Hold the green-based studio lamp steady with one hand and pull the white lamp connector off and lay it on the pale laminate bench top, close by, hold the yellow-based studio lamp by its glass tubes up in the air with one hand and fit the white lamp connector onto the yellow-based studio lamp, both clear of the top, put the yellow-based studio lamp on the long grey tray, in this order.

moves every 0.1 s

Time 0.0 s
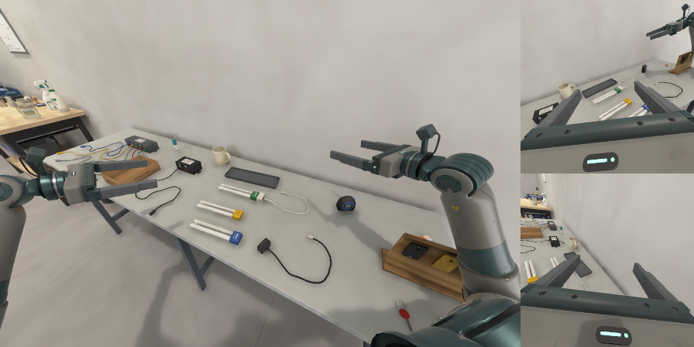C537 R573569379459525588590495544128e635619282 L416578359577524559562498421128e364617255

R500499499 L500499499
Re506494497
Re515485490
R500499498e522477485
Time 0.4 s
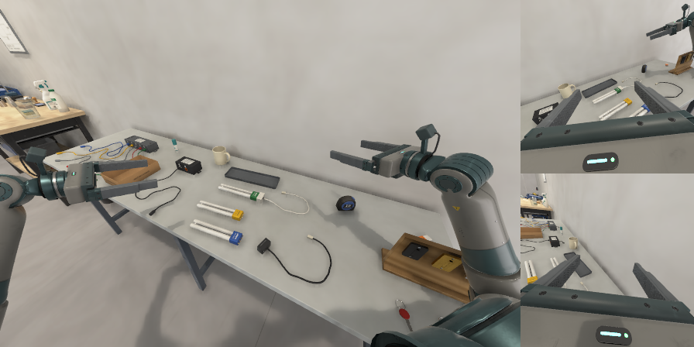C537 R573569379459525588590495544128e637618280 L416578359577524559562498421128e364617255

Re525472483
Re524471483
Re523470484
Re521470485
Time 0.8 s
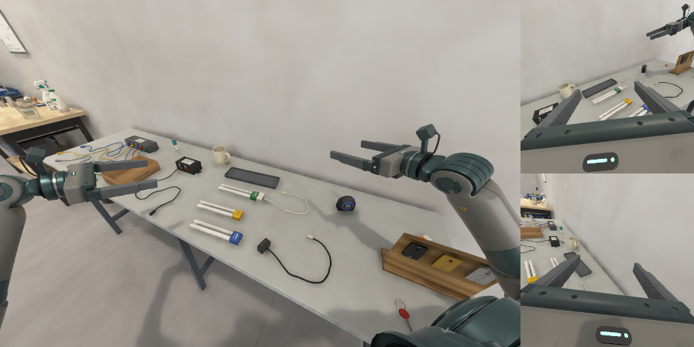C537 R573569379459525588590495544128e645608274 L416578359577524559562498421128e364617255

Re519470487
Re518470488
Re515473490
hold
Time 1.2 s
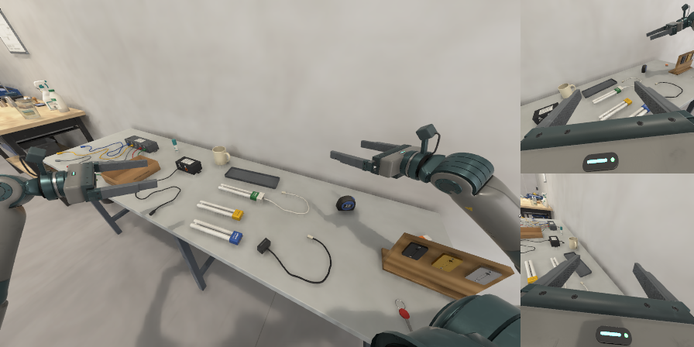C537 R574569379459525588590495544128e652598270 L416578359577524559562498421128e364617255

hold
hold
hold
R487503504503496498500 L506503503500502503497
R474508509505491497494 L512507508501505507492
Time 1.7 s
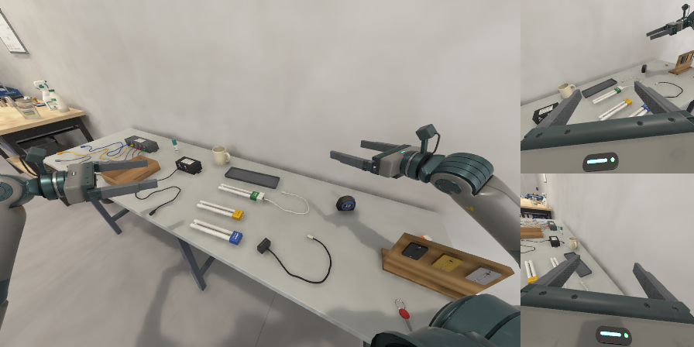C537 R573569379458524587589495544128e652596269 L417578359577525559561499421125e364617255

R459513515508486496500e502486517 L520512514501508511500
R451517519509484495495e503480523 L524515518501510513495
R447518519511482494500e502474529 L527516519501510514500
R446518518511482494497e500469535 L526516519501510515495
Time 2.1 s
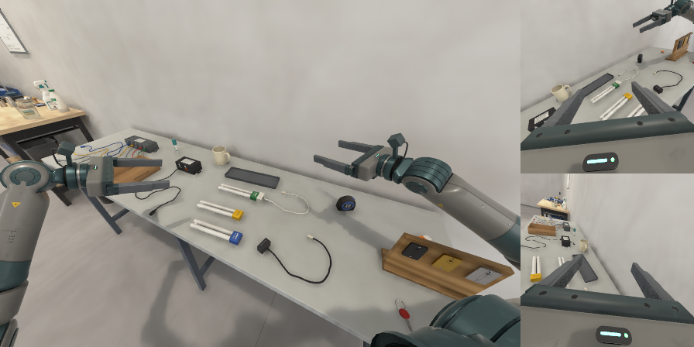C537 R557574386445519581580484558119e653591276 L424583365578535551552507415115e366613264

R453516515510483495500 L524514516501509514500
R460514512509485495500 L520512514500508512500
R466513510508487496500 L518511512500507511500
R470511508507488496496e492488528 L516510512501507510495
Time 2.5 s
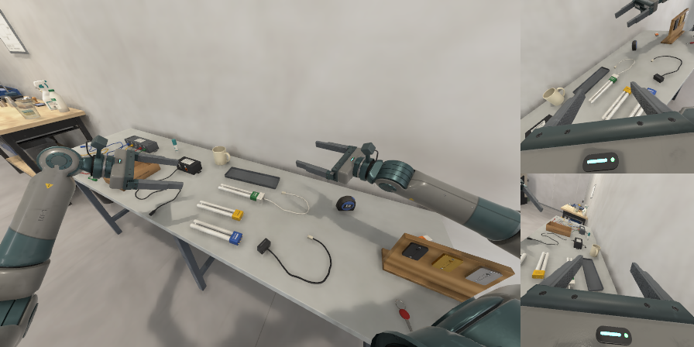C537 R543580391432514572567473569116e652582287 L432588370577547543541515410110e370608274

R473510507506489496500e491492526 L516510511501506509500
R475509506506489496500e492491524 L515509511501506509500
R477509505506489496495e491488524 L514509510500506509495
R477512506504490495500e490490525 L516510512500507510500
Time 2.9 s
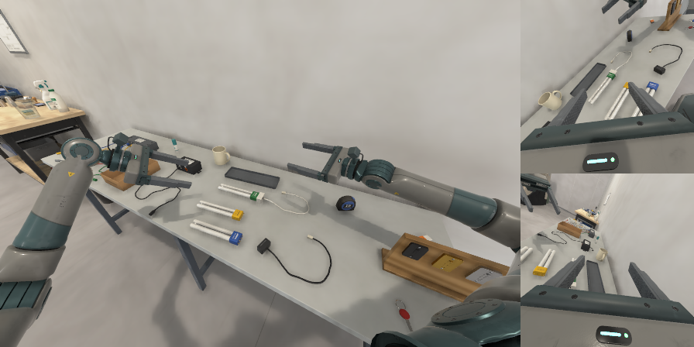C537 R534584394423513563556465575107e649579295 L438591375575555538532520407100e373603281

R476515507500491494500e485501527 L517512513501507511500
R473519506496492492495e481509529 L519514515501508512495
R473523504491493489500e477516530 L520515516501509514500
R475525502487495486495 L521516517501511515495
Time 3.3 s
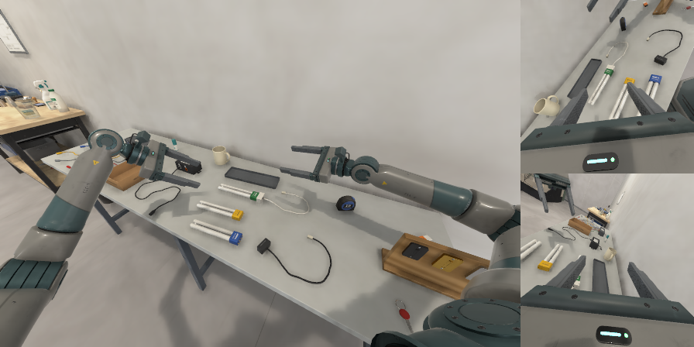C537 R525590397419521555545463581102e644580304 L444596380570564531520524405095e379598289

R481527500484496484500 L522517517501511516500
R486528498483496484494 L522519518501511516495
R489529497483496484500 L524521520501511516500
R489531496483497484495 L526525522501511516495
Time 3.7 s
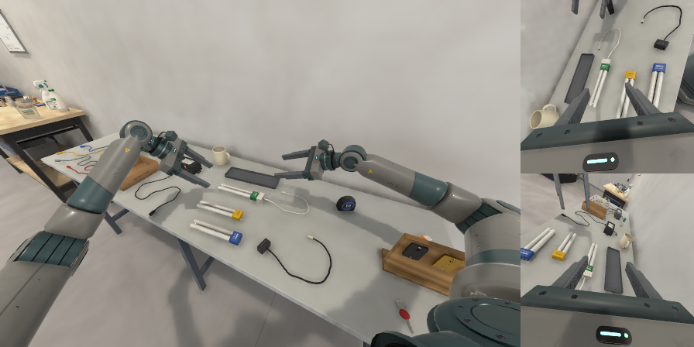C537 R520600397422545544535472590091e637584313 L452603387561576523502527404085e388590299

R488532497483500484500 L529529524501511516500
R487534497484503483496 L530532525501511516495
R486535498484505483500 L529533525502511516500
R485536497485506484495 L526533523502510516496
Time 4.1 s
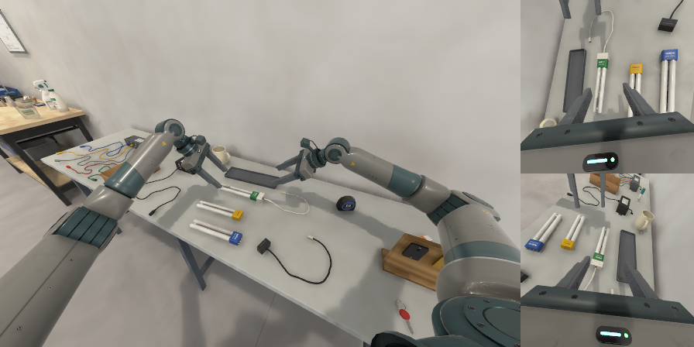C537 R515612396434567534532484594082e626586323 L462614395548586515484526405075e402583309

R484536497485506484500 L523531521502510515500
R484535497486506485500 L520528518502509513497
R486531497487505487500 L517524516502508512500
R489527497489504489496 L514521514501506510500
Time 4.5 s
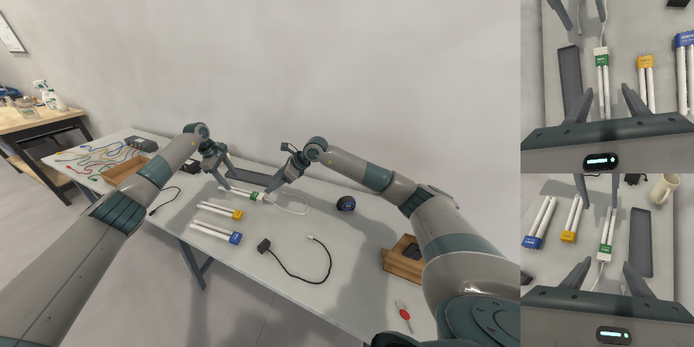C537 R511624396447581526536494593076e614588332 L469624402537592512470524408068e418578315

R491521497491503491500 L512516511501505509500
R493515497494503493500 L510512507501504507500
R495508498497502495500 L506506503
L502502500501501502497
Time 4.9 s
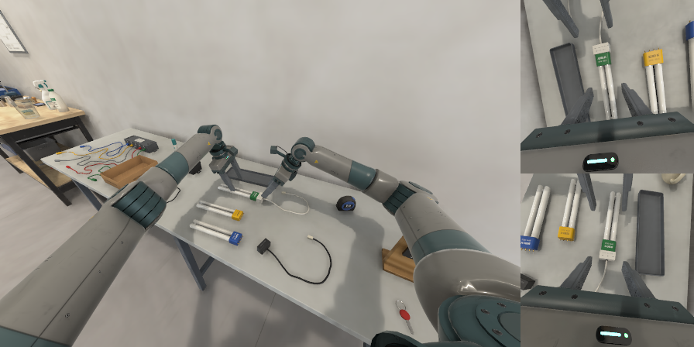C537 R508631395457588519539500592072e606589337 L474630406528596511462521410068e429574317

L499500499501500500497
R499499499500500500500 L499499498
R500499499
L500499498500500500500
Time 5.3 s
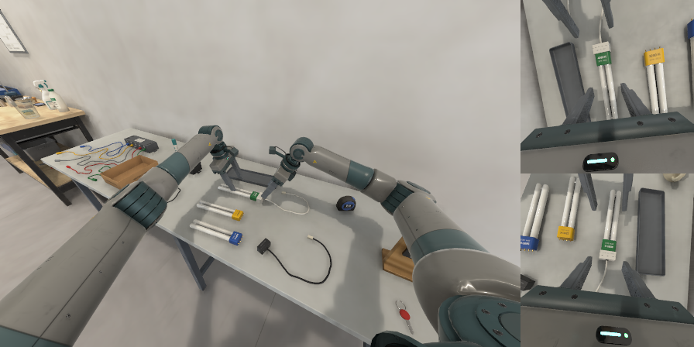C537 R508632395457589519539500592072e606589337 L474630406527595511461522410065e429574317

hold
hold
hold
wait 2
L499498497
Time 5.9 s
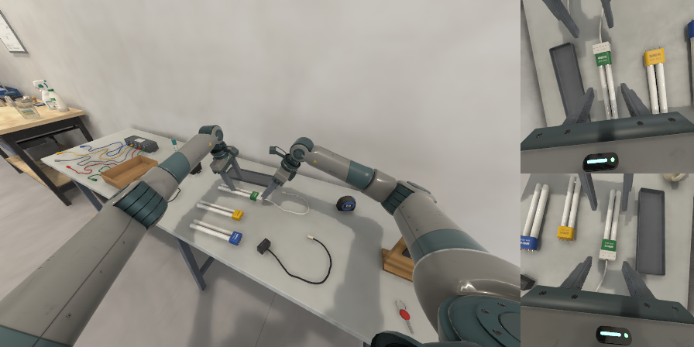C537 R508632395457589518539500592072e606589337 L474630406527596511461522410065e429574317

R498498498 L499498496
L499498496
L499498496
hold
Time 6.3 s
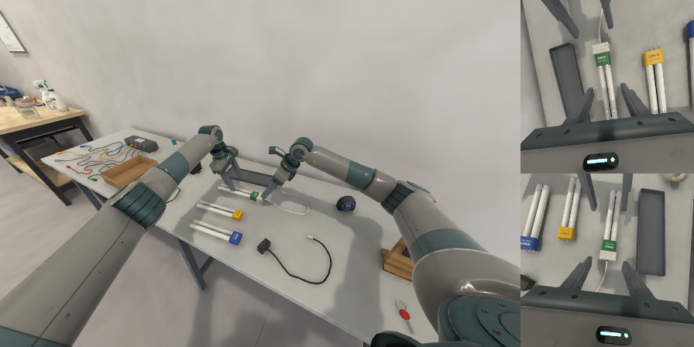C537 R507632395457589519539500592072e606589337 L474630406527596511461522410065e428574317

hold
hold
Re500494502
Re502486504
Re505478505
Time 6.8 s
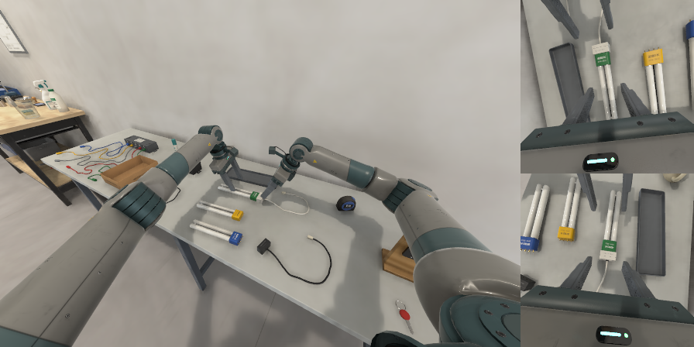C537 R507632395457589518539500592072e606588337 L474630406527596511461522410065e428574317

Re505476505
Re505474505
Re503475505
Re503477504
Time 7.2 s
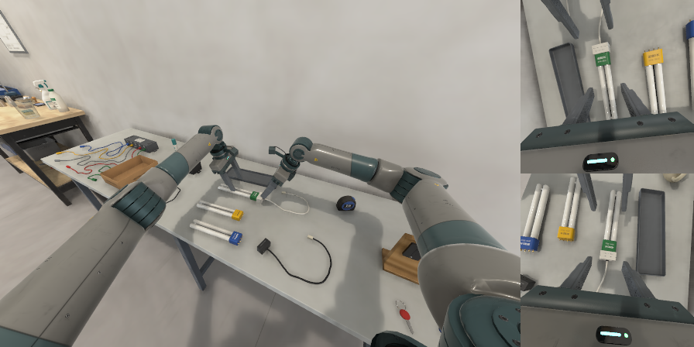C537 R507631395457589519539500592072e609578339 L474630406527596511461522410065e428574317

hold
hold
hold
hold
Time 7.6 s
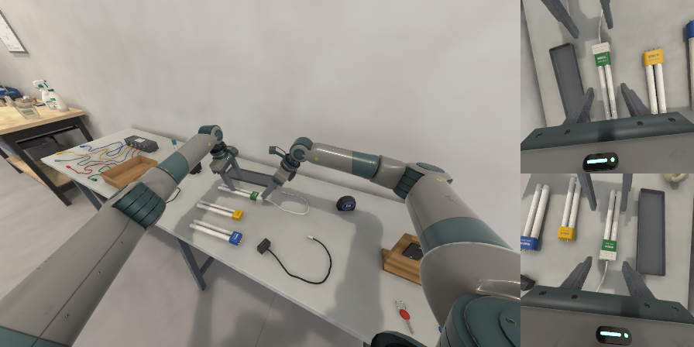C537 R507632395457588519539500592072e610575339 L474630406527596511461522410065e428574317

R496507501500500500496 L502508500500500500497
R491516503500500500494 L505517502500500500493
R488524504 L507526503
R487526505500501500500 L507528503500501500496
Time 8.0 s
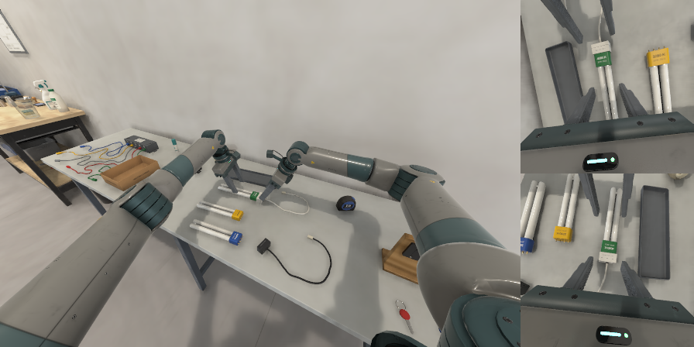C537 R505637397457589518539500592066e607577340 L475636407527596511461521410054e432575317

R488524505 L507525502
R488520503 L506521501
R491515502 L504516499
R493510501500500500492 L503512499501499500490
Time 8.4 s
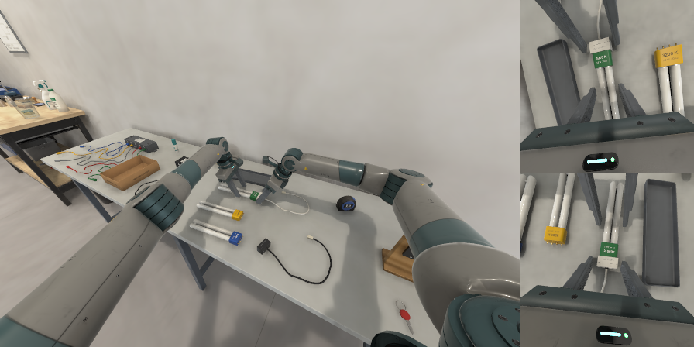C537 R501644398457589518540500592066e603581341 L478644408528596510461521411044e438576318

R496506500 L502507498
R498503500 L501504498
R499501499 L500501497
hold
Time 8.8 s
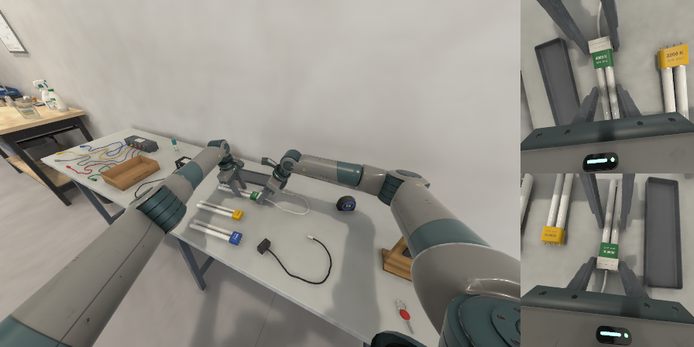C537 R501646398457589518540501592058e602582342 L478645408528595511461522410044e440577317

hold
R499499498501500500474 L499498497500500500483
hold
hold
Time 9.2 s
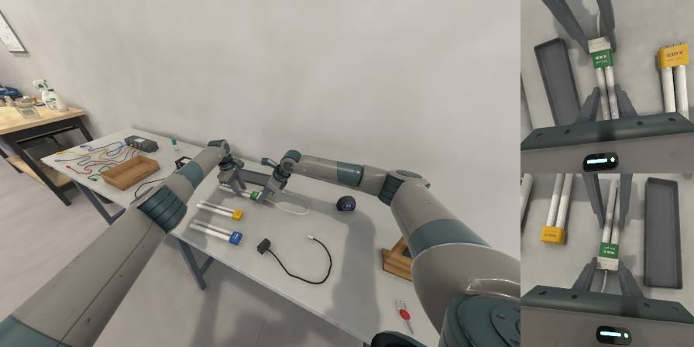C537 R501646398457588519540500591047e602582341 L478646408528596511461521410036e440577317

hold
L499498496
hold
hold
hold
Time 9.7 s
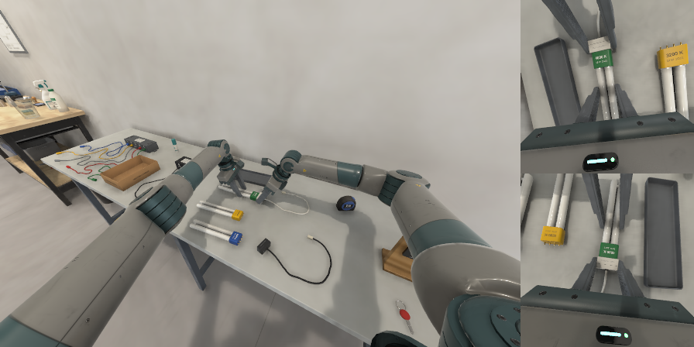C537 R500646398457588519540500591047e602582341 L478646408527596511461522411036e440577317

hold
hold
hold
L500497496
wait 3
R503498498
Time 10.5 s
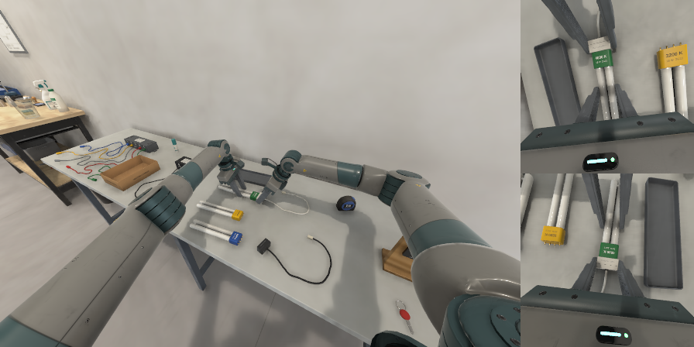C537 R501646398457588519540500592047e602582341 L478645408527596511461521410036e439577317

R506498496
R509499495 L499498496
R511500494
R513500493
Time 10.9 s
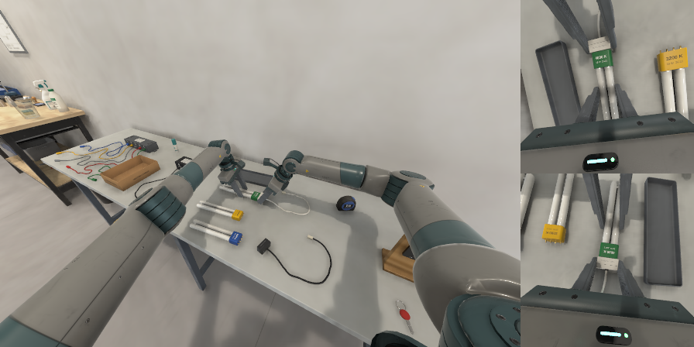C537 R502646398456588519540500592047e604582340 L480645408528595511461522411036e439578317

R515500493
R517500492
R519499492
R515495492500500500500
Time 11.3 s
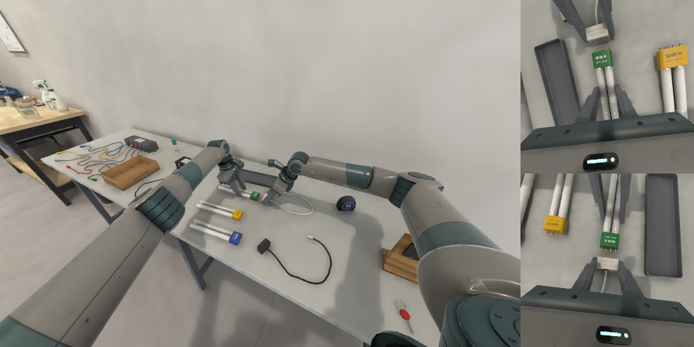C537 R507646395457588519540500592047e609582338 L478645408528595511461521410036e439577317

R516494491500500501500
R515497492
R512502493
hold
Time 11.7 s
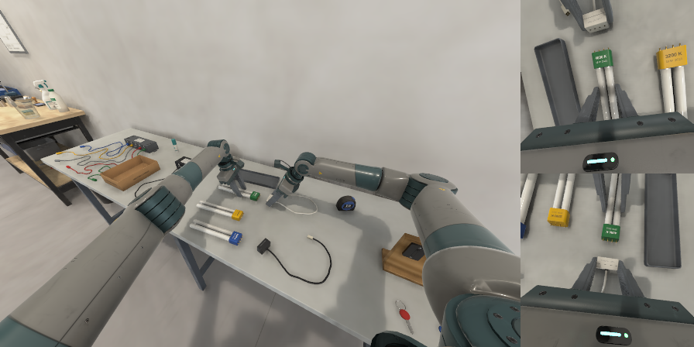C537 R512645393456588519540500592047e614581335 L478645408527596511461521410036e439577317

R502502498
hold
hold
hold
R500499499501500500519 L500498497500500500511
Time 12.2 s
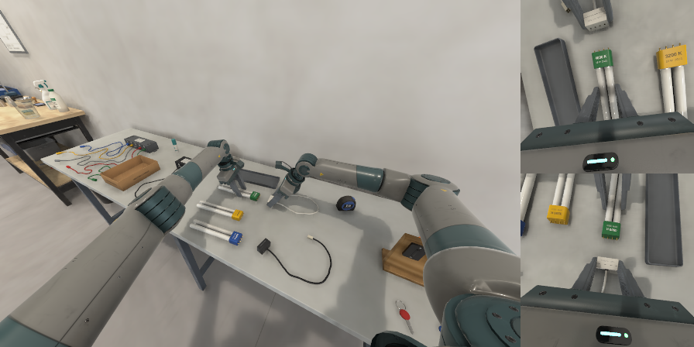C537 R513646393456588519540500592047e614581335 L478645408527596511461521410036e439577317

hold
hold
hold
R500497498e498498502 L498496496500500500506
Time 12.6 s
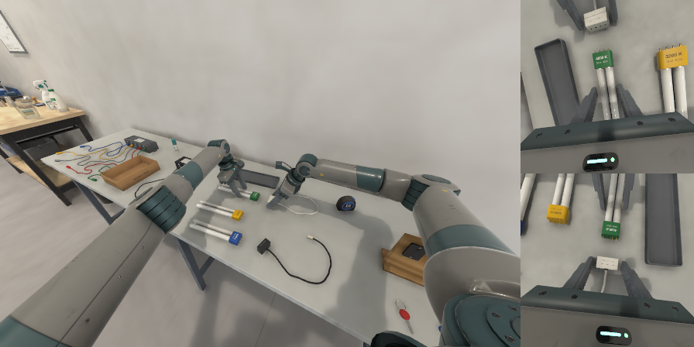C537 R513646393456588520540500592066e615581334 L478645408527596511461521410047e439577317

R502492497e501494501 L494487493
R505486496 L488475489498500499510
R508482495 L482463484497500498500
R508481494 L477458479495500497500e471494499
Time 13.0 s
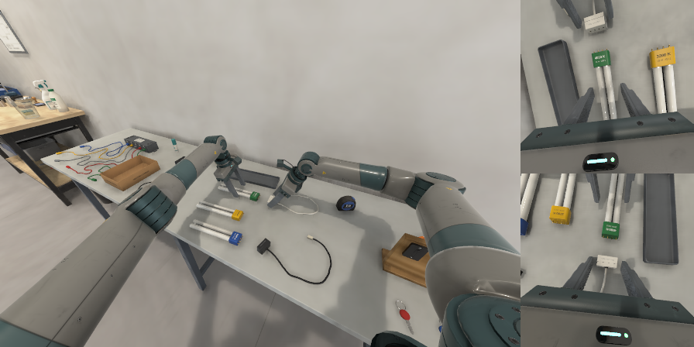C537 R515643392456588520540499592066e616579334 L475639406528596509461520410063e432577317

R508482495 L472465470492500496500
R507484496 L468478461489500495500
R504489497 L467492457487500495500
L468501457487500495503
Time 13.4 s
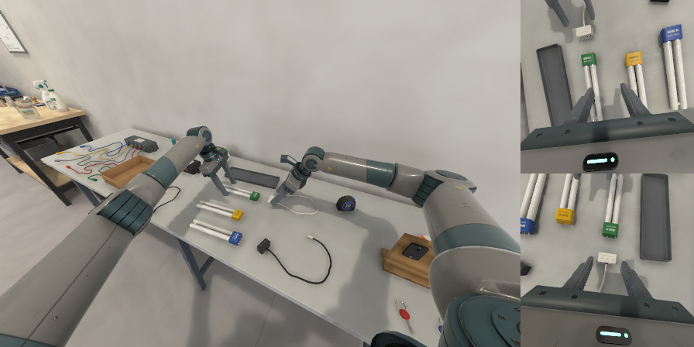C537 R517637391456588520540499592066e619576333 L465630395532595500462513408063e418579315

R500498498 L472504461488499495500
L476505465490499496500
L481504471491500497500
L485503477493500497500
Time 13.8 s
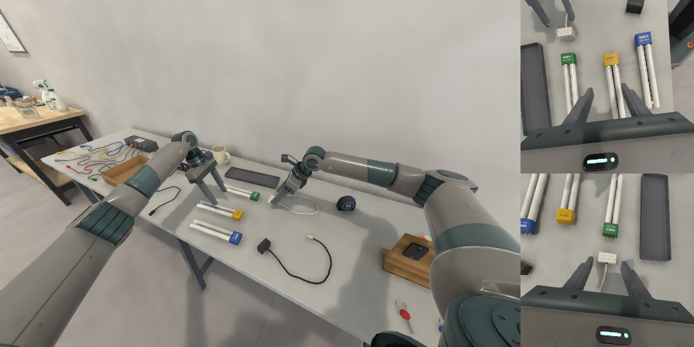C537 R518637391456588520540500592066e620576332 L457631384536592489464503407066e408584310

L491502486
L495500493498500499500
hold
hold
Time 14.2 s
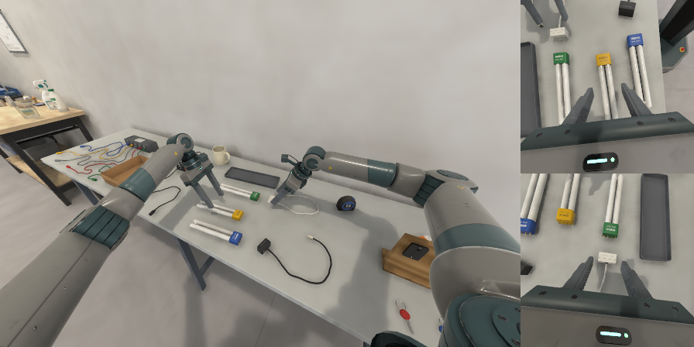C537 R518637391456588520540500592066e620576332 L455632381538591485464500407066e406585309

L500499498
hold
L499499498
L499500499
L499500500
hold
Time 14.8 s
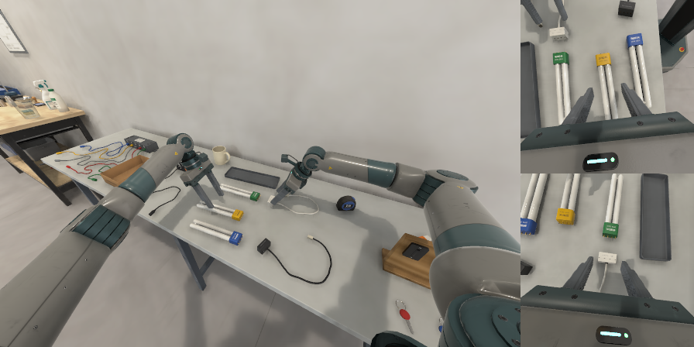C537 R518637391456588520540500592066e619576332 L454632381538591485463500407066e406585309

hold
hold
R499499499 L500500498500500500495
R496504500 L503507497
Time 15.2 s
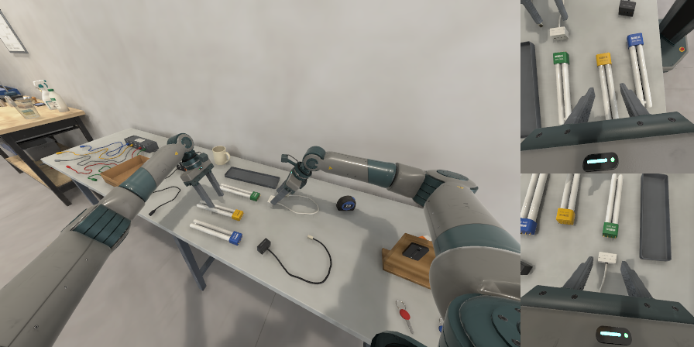C537 R518637391456588520540500592066e619576332 L454633381538591485463500407061e406585310

R493510501 L507516495
R492514502499500499500 L510523494
R491515502 L510525494
R492513502 L509523495
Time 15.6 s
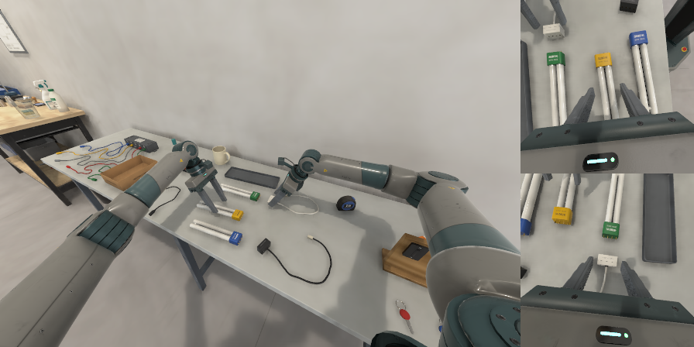C537 R515642392457588519540500592066e617578334 L457639380538591485463500407061e407589309

R493511501 L508519495
R495508501 L506515496
R496506500500500499492 L505510497500500500488
L502506497
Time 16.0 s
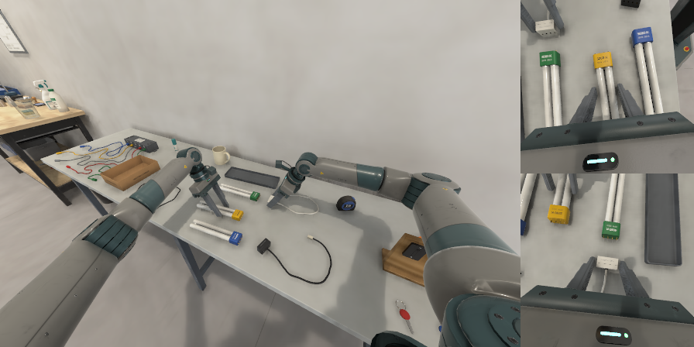C537 R513645393457589518540500592058e615580335 L460646379538591485463500407049e408592308

R498502499 L501503498
L500501498
hold
hold
R500499499500500500475 L500499498501500500477
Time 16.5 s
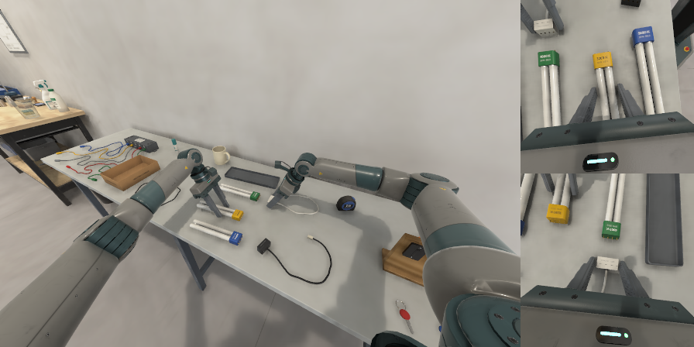C537 R513646393458589518540500592058e614580335 L460646379538591485463499407049e409593308

hold
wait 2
L499499499
hold
hold
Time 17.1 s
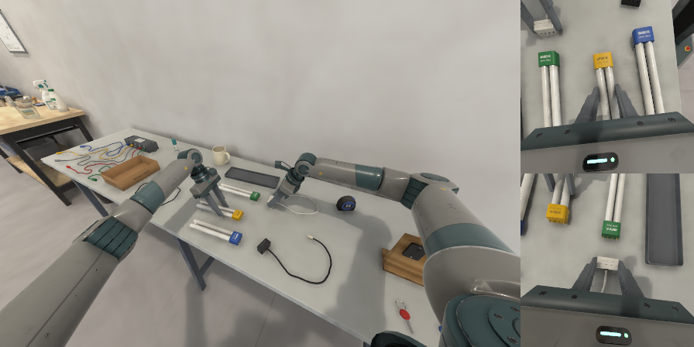C537 R513646393458589518540500592047e614580335 L460646379538591485463500407037e408593307

hold
R499492498502500500500 L500488501501500499500
R498484498504500499500 L502477504503500499500e503493504
R497474498506500498500 L506462510505500498500
R496468498507499497500 L513456515507500498500
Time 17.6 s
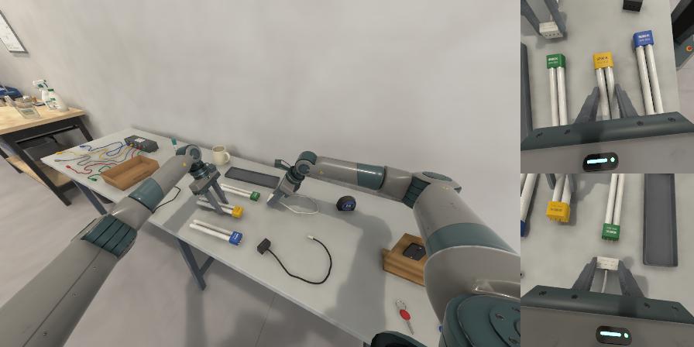C537 R513642393458588521540497592047e615579335 L461641380539591488464503407037e408591308

R494466496507499497500 L522460525509501498500
R491468494508499496500 L532470532510501497500
R487473492508499496500 L536481535510501497500
R485479490508499496500 L534488533509500497500
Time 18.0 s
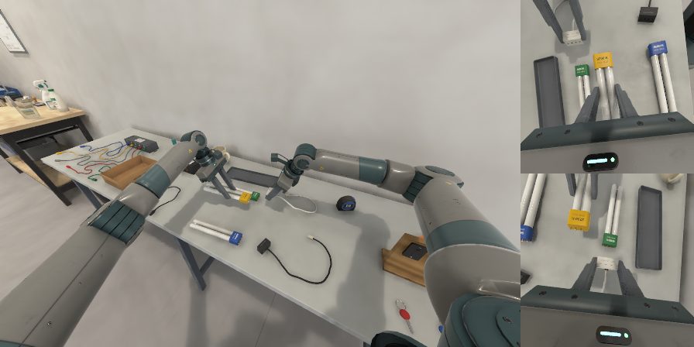C537 R511632392462588529539487591047e614575337 L470629390542591496463513408037e416583313

R484484490507499497500e490494508 L528491528508500498500
R486488490506499498500 L521493521507500498500
R491492493 L513495513
hold
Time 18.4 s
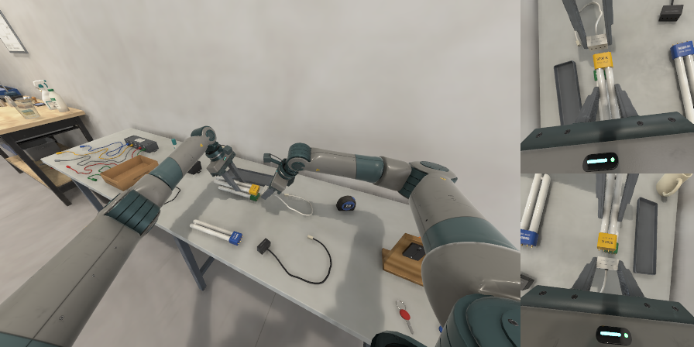C537 R506627389464586535537479590047e611573339 L479627399544590503463521410037e424579316

hold
hold
hold
R497498500501500499500
R494498501501499499500
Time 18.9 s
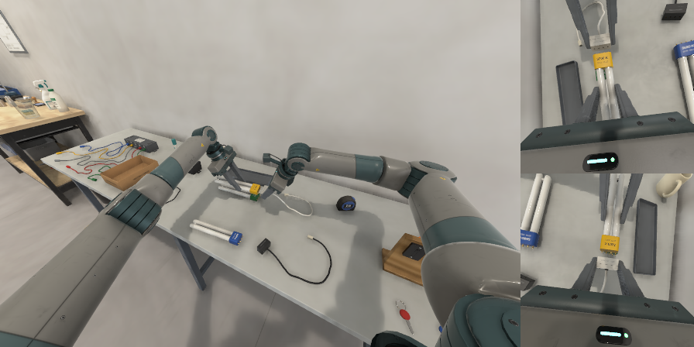C537 R506627389464586535537479590047e611573339 L479627399544590504463522410037e425579316

R492499502
R493499501
R494499501
R495498501
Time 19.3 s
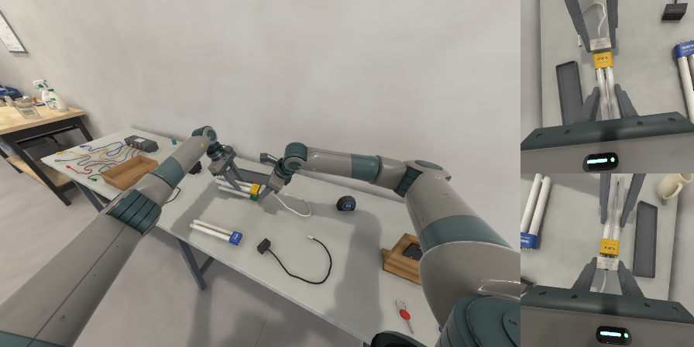C537 R503627390464586535536478591047e608573340 L479627399544590504463522410037e425579316

R494498501
R493498501501500501500
R490498502 L501498497500501499500
R489498502
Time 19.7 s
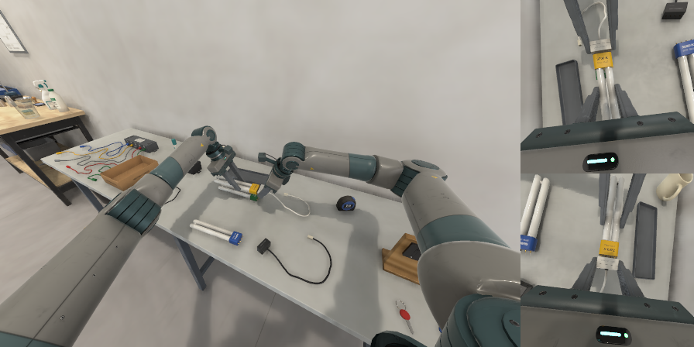C537 R502627390465586536536478590047e607574341 L479627400543590504463522410037e424579316

R487498503501500502500 L503498496499501498500
R485498504 L505498496
R484498504502499503500 L506498495499501497500
R484497504502499503500 L508498495499502496500
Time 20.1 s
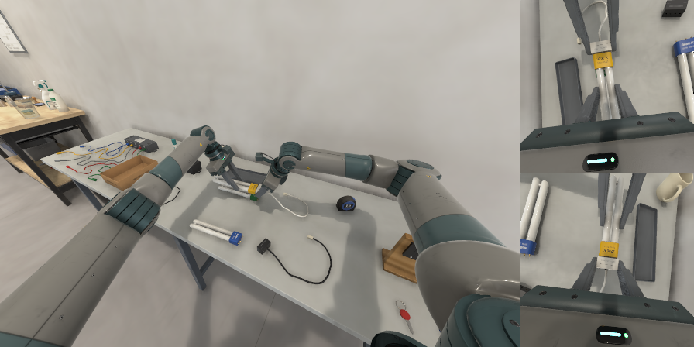C537 R500628391465587535537478590047e605574342 L477627400543590504464522409037e424578316

R486497503
hold
hold
hold
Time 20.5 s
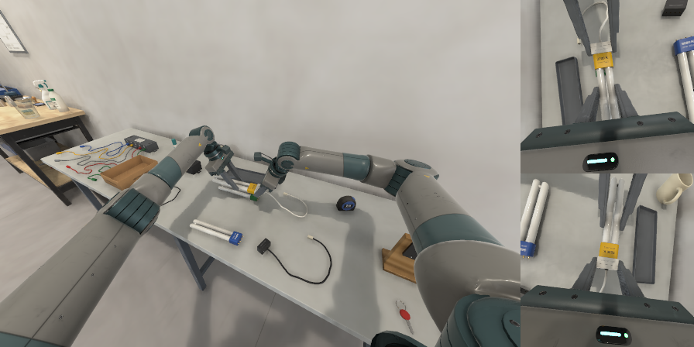C537 R499628392464586536536478591047e604574343 L476627400544590504464522409037e424578316

R496497499 L512498493499502498500
R501497497501500502500
R505497496501500501500 L511498494499501499500
R507498495500500500500 L508498495500501499500
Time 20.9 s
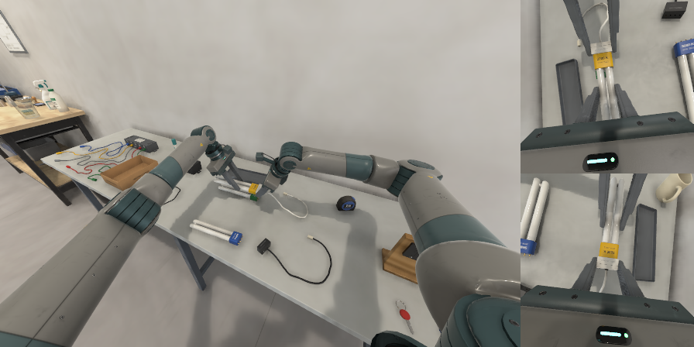C537 R500627391464586536537478590047e605574342 L478627400544590504463522410037e424578316

R507498496 L505499496
R506499496
R504499496
hold
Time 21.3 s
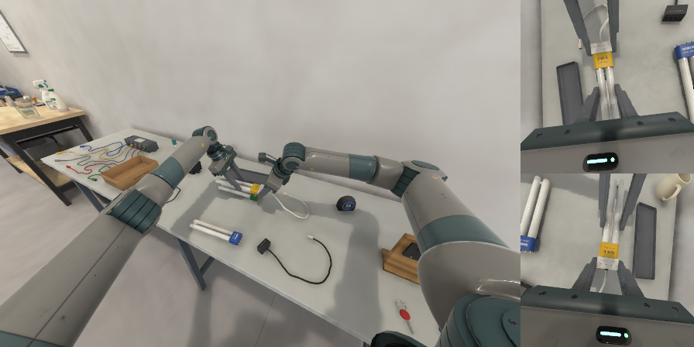C537 R502627390464586536537478590047e607574341 L480627399544590504463522410037e425579316

hold
hold
R499499499
R497499500500499499513
hold
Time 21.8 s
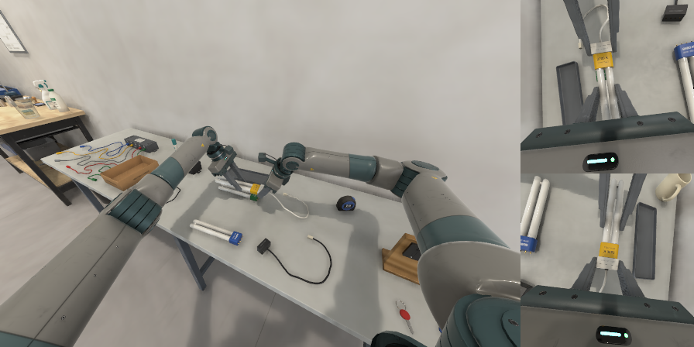C537 R502627390464586536537478590061e607574341 L480627399544590504463522410037e425579316

R497499499
R498499498500500500500
R498499499 L499498498500500500500
R493498501500500501500
